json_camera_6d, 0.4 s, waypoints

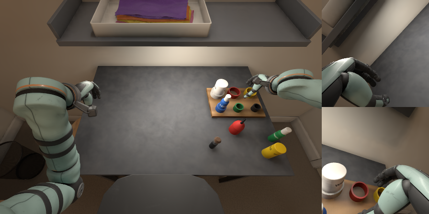R 364 -74 619, -27 39 88, 44 -76 47, 65, tips 13 1 105, 18 78 105, 3 78 105. L -214 -18 486, 0 47 88, -1 88 -47, 29, tips 13 -19 104, 18 -60 105, 3 -60 105. Base. Head 0 52. Camera 624, 0 -52 -85
{"right": {"position": [0.364, -0.074, 0.619], "rotation": [-0.857, -0.514, -0.034, 0.439, -0.764, 0.472], "gripper": 0.065, "thumb": [0.013, 0.001, 0.105], "index": [0.018, 0.078, 0.105], "middle": [0.003, 0.078, 0.105]}, "left": {"position": [-0.214, -0.018, 0.486], "rotation": [1.000, 0.006, -0.008, -0.009, 0.884, -0.467], "gripper": 0.029, "thumb": [0.013, -0.019, 0.104], "index": [0.018, -0.060, 0.105], "middle": [0.003, -0.060, 0.105]}, "base": [0.000, 0.000, 0.000], "head": [0.000, 0.902]}

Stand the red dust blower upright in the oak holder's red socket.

{"right": {"position": [0.371, 0.032, 0.575], "rotation": [-0.859, -0.458, -0.231, 0.297, -0.812, 0.503], "gripper": 0.065, "thumb": [0.013, 0.001, 0.105], "index": [0.017, 0.078, 0.105], "middle": [0.003, 0.078, 0.105]}, "left": {"position": [-0.214, -0.018, 0.486], "rotation": [1.000, 0.006, -0.007, -0.009, 0.884, -0.467], "gripper": 0.029, "thumb": [0.013, -0.019, 0.104], "index": [0.018, -0.060, 0.105], "middle": [0.003, -0.060, 0.105]}, "base": [0.000, 0.000, 0.000], "head": [0.000, 0.902]}
